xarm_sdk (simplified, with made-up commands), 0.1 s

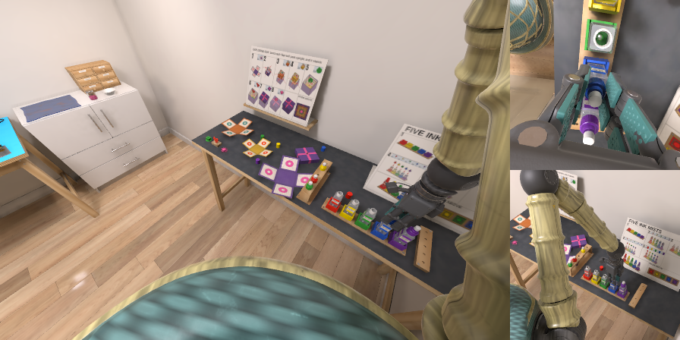R 483 -375 106, 0 0 -100, 81 -58 0, 23. Camera 128 16 623, 67 14 -73, 21 -98 0
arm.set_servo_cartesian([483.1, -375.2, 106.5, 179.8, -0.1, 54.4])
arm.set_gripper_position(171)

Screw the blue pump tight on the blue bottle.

arm.set_servo_cartesian([483.3, -375.4, 105.2, 179.8, -0.2, 53.0])
arm.set_gripper_position(271)
